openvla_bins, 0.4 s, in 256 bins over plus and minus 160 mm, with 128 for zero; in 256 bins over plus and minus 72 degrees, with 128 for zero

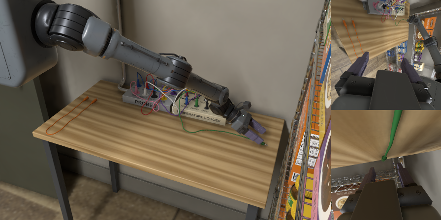R 390 104 1311, 80 60 -1, 39 -50 77, 64. L -490 -303 1341, 69 71 15, 47 -28 -84, 94. Base. Camera 844, 0 -84 -54

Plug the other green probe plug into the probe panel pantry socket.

129 142 137 128 128 128 78 128 128 128 128 128 128 255 128 128 128
